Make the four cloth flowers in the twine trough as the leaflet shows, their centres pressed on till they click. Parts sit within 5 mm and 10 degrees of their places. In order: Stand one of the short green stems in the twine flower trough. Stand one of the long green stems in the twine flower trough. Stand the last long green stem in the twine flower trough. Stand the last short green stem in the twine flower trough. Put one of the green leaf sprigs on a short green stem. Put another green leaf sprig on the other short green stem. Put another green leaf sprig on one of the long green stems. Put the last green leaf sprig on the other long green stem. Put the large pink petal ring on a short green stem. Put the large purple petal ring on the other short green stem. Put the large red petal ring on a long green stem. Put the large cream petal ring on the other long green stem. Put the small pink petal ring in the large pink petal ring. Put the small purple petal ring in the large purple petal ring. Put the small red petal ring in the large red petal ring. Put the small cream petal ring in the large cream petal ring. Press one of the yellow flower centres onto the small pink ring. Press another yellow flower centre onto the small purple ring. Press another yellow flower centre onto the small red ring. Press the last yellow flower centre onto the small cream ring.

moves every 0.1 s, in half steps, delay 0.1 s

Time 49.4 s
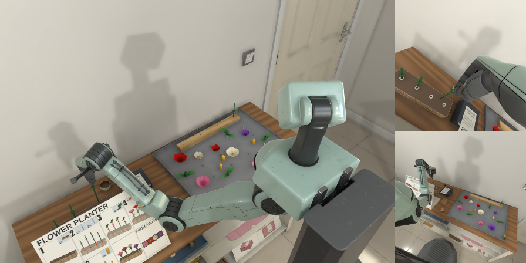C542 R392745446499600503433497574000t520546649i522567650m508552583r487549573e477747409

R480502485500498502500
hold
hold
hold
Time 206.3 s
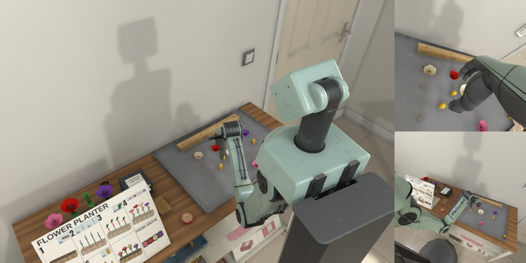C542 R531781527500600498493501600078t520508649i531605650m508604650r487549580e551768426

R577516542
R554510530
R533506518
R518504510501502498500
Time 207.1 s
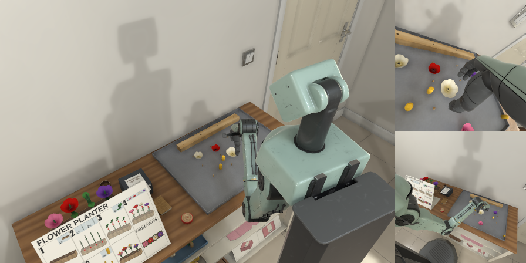C542 R545784535500600499495501600078t520508649i531605650m508604650r487549580e555767429

R496508503
R492520507
R490536510
R488546514502498501500
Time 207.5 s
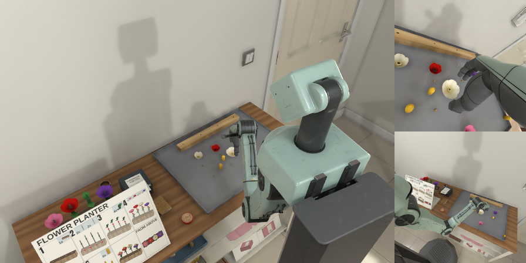C542 R544788536500600499495501600078t520508649i531605650m508604650r487549580e555767429

R491548509
R496544503
R498534499
R500522500
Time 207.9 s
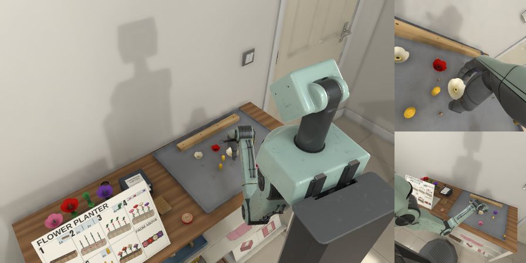C542 R542798537500600500494500600078t520508649i531605650m508604650r487549580e555768426

R500510500
R500504500
hold
hold
Rt500502500i500498500m500496500
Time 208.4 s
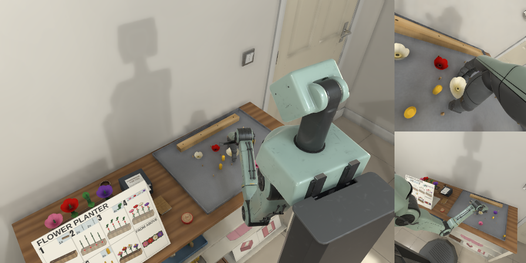C542 R542799537500600500494500600078t520508649i531605650m508604650r487549580e555768426

Rt500505500i500495500m500493500
Rt500509500i500491500m500490500
Rt500510500i500490500m500495500
Rt500509500i500496500m500495500
Rt500502500i500496500m500496500
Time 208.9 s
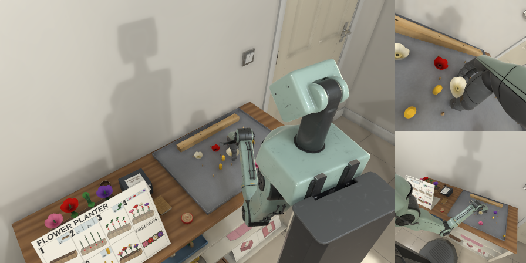C542 R542799537500600500494500600061t520516649i531596650m508596650r487549580e555768426

Rt500502500i500497500
Rt500501499m500499499r500500499
Rt500502499r500500497
Rt500504499i500497499m500498499r500500496
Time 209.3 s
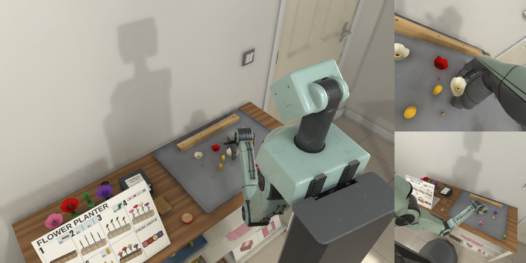C542 R542799537500600500494500600055t520519649i531592650m508593650r487549580e555768426

Rm500498500
Rr500500497
R500494500r500501497
R500486500
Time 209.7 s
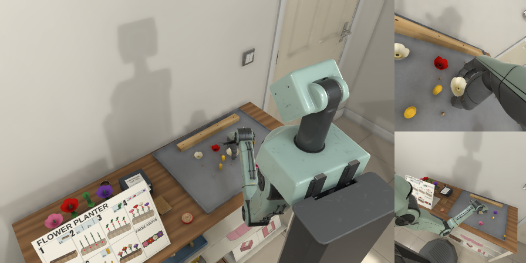C542 R542799537500600500494500600052t520520648i531591650m508592650r487549575e555768426

R500474500
R500460500
R500458500
R500470500
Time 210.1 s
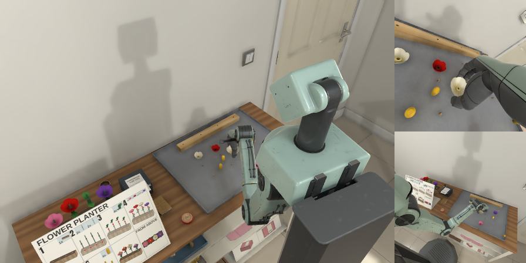C542 R542792537500600501495499600052t520520648i531591650m508592650r487550573e555767428

R500482500
hold
Ri499498500m500499500
Rm500498500
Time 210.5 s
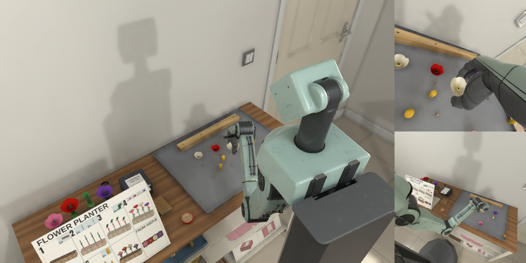C542 R542789537500600500494500600052t520521648i531591650m508592650r487550573e555767429

hold
R495498497t501503500
R485494494
R467486485i500498500
